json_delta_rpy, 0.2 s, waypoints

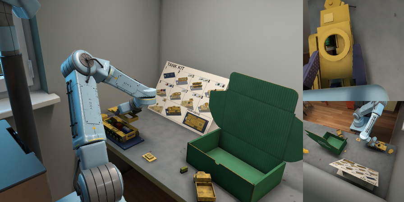R 449 376 107, 2 77 -63, 100 -3 1, 55. Camera -233 -529 663, 62 67 -41, 73 -68 1

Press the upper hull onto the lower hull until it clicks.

{"arm": {"position": {"x": -29.8, "y": -17.0, "z": -8.0}, "rotation": {"roll": -0.2, "pitch": 0.1, "yaw": 0.9}, "grip": 0.63}}
